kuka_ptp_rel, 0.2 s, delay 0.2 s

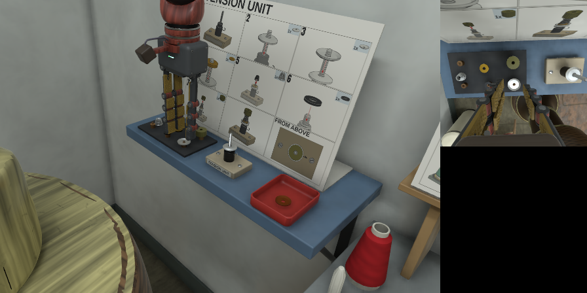R joints -12 15 32 104 0 29 25, 512 106 56, 0 0 -100, -23 -97 0, 37. Torso joints 259. Base. Camera -24 -294 409, 74 43 -51, 52 -85 5

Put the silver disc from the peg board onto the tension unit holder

PTP_REL {A1 -0.05, A2 0.08, A3 0.05, A4 -0.02, A5 -0.01, A6 -0.08, A7 0.06}
